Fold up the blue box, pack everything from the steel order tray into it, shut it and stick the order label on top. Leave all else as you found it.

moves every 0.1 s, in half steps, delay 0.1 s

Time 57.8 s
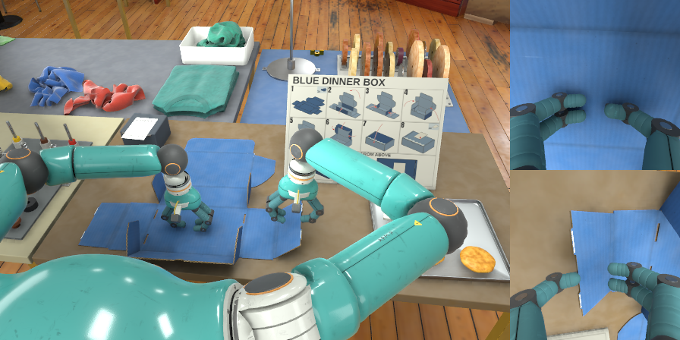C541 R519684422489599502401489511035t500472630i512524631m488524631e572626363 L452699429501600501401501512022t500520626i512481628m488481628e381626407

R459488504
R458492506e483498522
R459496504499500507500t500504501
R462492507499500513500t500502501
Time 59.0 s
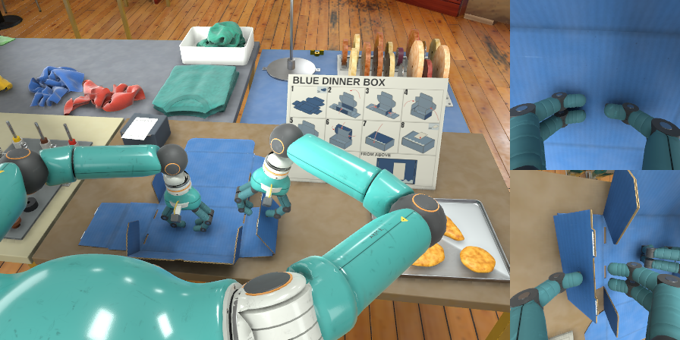C541 R499680423471596503405471510032t500475630i512524631m488524631e567629369 L452699429501600501401501512022t500520626i512481628m488481628e381626407

hold
R501484508
R501458517498500496500
R496458541496498486500
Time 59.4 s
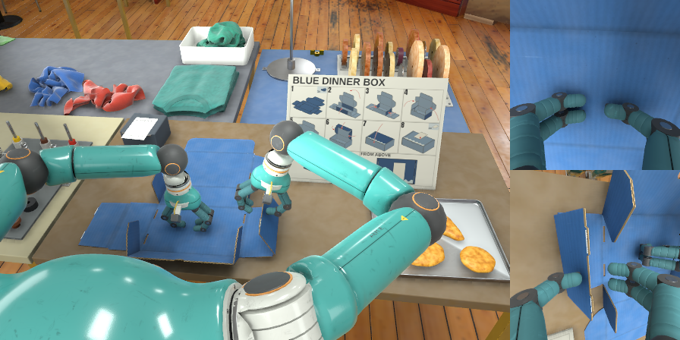C541 R500677424472596503405471510033t500475630i512524631m488524631e567628369 L452699429501600501401501512022t500520626i512481628m488481628e381626407

R484482573494498479500
R478504592493500475500
R477510599494500473500
R477516594495500475500
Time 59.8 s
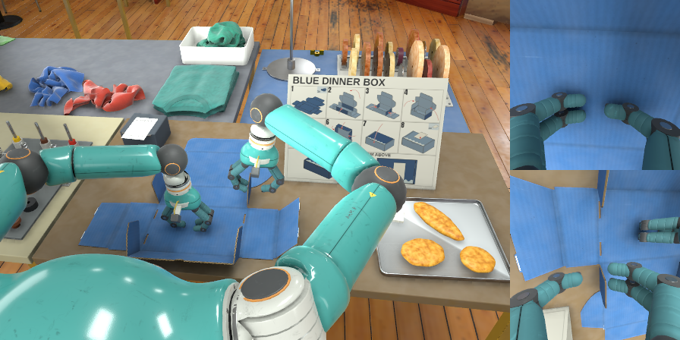C541 R497674440487599498401487511032t500475629i512524631m488524631e554625382 L452699429501600501401501512022t500520626i512481628m488481628e381626407

R479526582497500479500
R487524558498500485500
R496514526
hold
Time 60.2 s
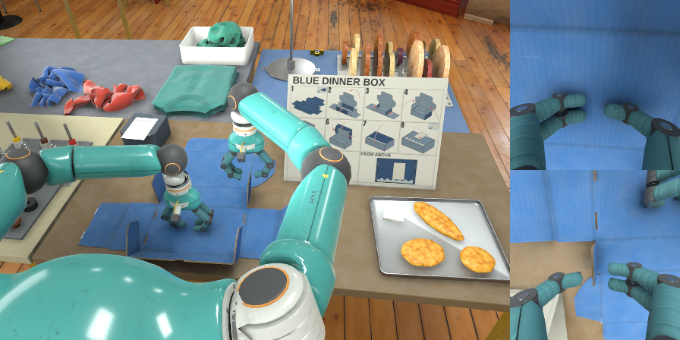C541 R493677455500600494401500511032t500475629i512524631m488524631e532622394 L452699429501600501401501512022t500520626i512481628m488481628e381626407

R503504503
hold
Ri500499500m500499500
R500510503t500505500i500495500m500495500
R500524503
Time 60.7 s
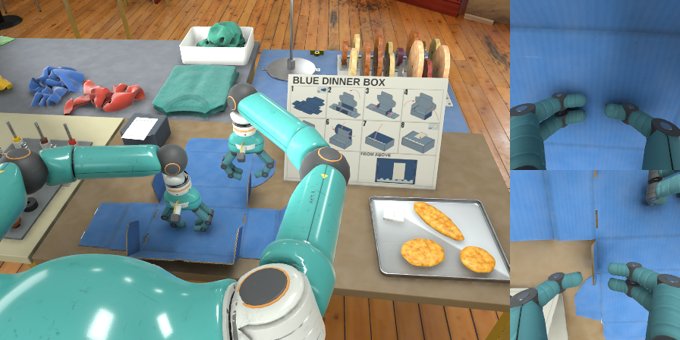C541 R493678455500600495401500511032t500475629i512524631m488524631e531622394 L452699429501600501401501512022t500520626i512481628m488481628e381626407

R499532502i500495500m500495500
R499530502t500502500i500495500m500495500
R499524504t500502500i500495500m500495500
R497516503t500503500i500495500m500495500
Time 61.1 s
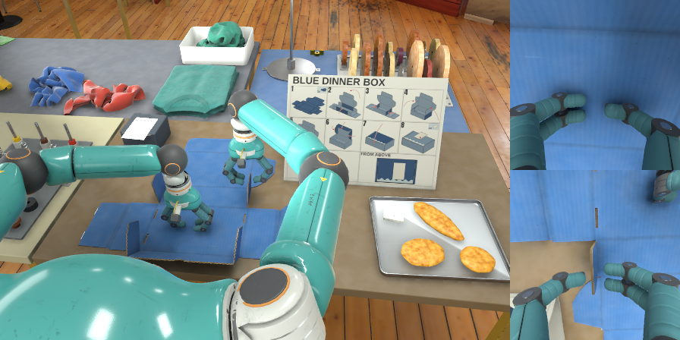C541 R493683455500600495401500511021t500480629i512518631m488518631e531625394 L452699429501600501401501512022t500520626i512481628m488481628e381626407

R497512503t500503500i500495500m500495500
R495508503t500504500i500495500m500495500
Rt500504500i500495500m500495500
Rt500504500i500495500m500495500
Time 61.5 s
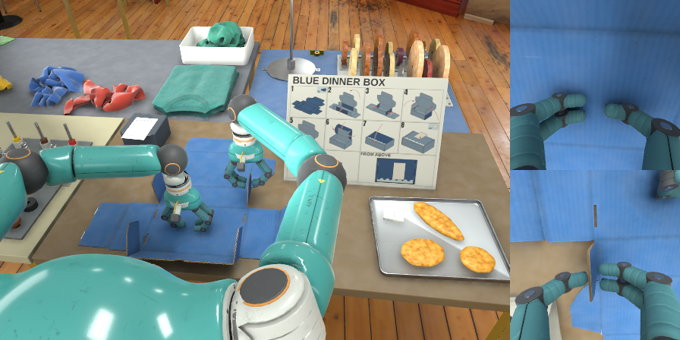C541 R492685455500600495401500511012t500483630i512512631m488513631e530626394 L452699429501600501401501512022t500520626i512481628m488481628e381626407

Rt500504500i500495500m500495500
R497500500503500500500t500504500i500495500m500494500
R497498497506500500500t500504500i500496500e515492498
R498496493506500500500t500500499i500500499m500499499
